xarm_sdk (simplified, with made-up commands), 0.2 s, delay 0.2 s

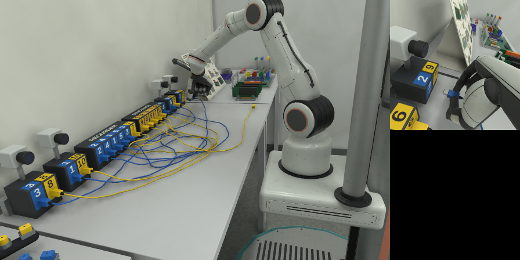R 626 -455 43, 36 -4 -93, -9 -100 1, 1, tips 24 50 154, 26 81 157, 9 64 89, -14 61 80, -31 59 72. Base. Camera 86 891 429, 35 -87 -36, -94 -34 -8
arm.set_servo_cartesian([626.1, -455.2, 43.4, 179.4, -21.2, -5.0])
arm.set_gripper_position(7)
arm.move_thumb(24.5, 49.8, 154.4)
arm.move_index(25.6, 81.0, 156.8)
arm.move_middle(9.5, 63.6, 89.0)
arm.move_ring(-14.1, 60.7, 79.7)
arm.move_little(-31.2, 59.2, 72.4)
base.move(0.0, 0.0, 0.0)

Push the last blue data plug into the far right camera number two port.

arm.set_servo_cartesian([652.9, -456.2, 31.3, 179.1, -21.6, -1.3])
arm.set_gripper_position(0)
arm.move_thumb(26.3, 62.4, 148.9)
arm.move_index(28.0, 68.7, 150.3)
arm.move_middle(9.5, 63.5, 89.2)
arm.move_ring(-14.7, 60.3, 80.0)
arm.move_little(-30.5, 58.9, 72.8)
